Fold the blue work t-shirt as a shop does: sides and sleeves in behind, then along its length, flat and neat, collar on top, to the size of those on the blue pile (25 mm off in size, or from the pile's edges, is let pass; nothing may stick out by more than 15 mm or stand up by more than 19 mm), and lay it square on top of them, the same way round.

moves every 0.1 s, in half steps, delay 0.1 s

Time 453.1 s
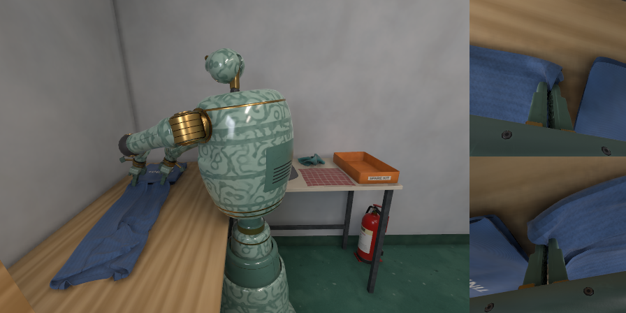C518 R390627533458590507497506400005e477560557 L352627535463592508503493600005e390554465

R516422532521500498500 L517422539524500499500
R521426548524500499500 L519426553526500498500
R523428560524500499500 L520426564527500500500
R522428563524500499500 L522428567527500500500
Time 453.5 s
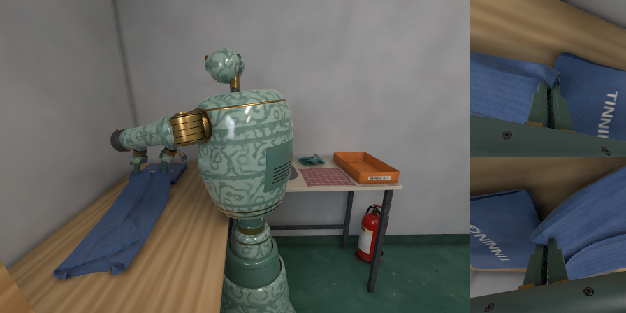C518 R393612540458588520497521402004e478549564 L355611544463590523503477597005e386547460

R520426559524500499500 L519426562527500500500
R518424554522500500500 L519426556527500500500
R516432546521500501500 L514432547524500499500
R512442539516500501500 L511442541521500501500
